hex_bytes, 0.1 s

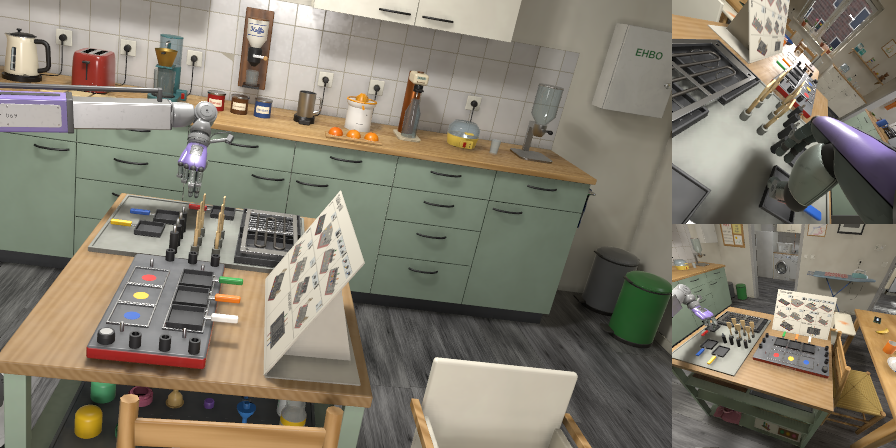R -315 615 1768, -6 100 -1, 7 -1 -100, 29, tips 15 26 122, 24 69 122, 7 69 122, -9 32 78, -18 32 70. Base. Camera 1580, 6 34 94, 99 -17 0

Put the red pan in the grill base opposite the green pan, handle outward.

8467068757FD82D803B12800800800800800800800800800800800800800800800800800800
